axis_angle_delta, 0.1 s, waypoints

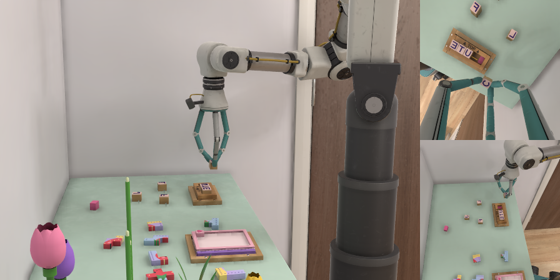R 406 -365 81, 1 -4 -100, 36 -93 4, 14, tips 0 -27 200, 5 4 198, -5 4 199. Base. Camera 71 1223 466, 21 -96 -20, -98 -21 0

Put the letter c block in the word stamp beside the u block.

position: 1.2 4.6 0.1; rotation: -0.01 -0.03 1.00 51.3; gripper: 0.0; thumb: 0.0 1.9 -0.5; index: -0.7 -1.2 -0.5; middle: 0.7 -1.3 -0.5
base: 0.0 0.0 0.0
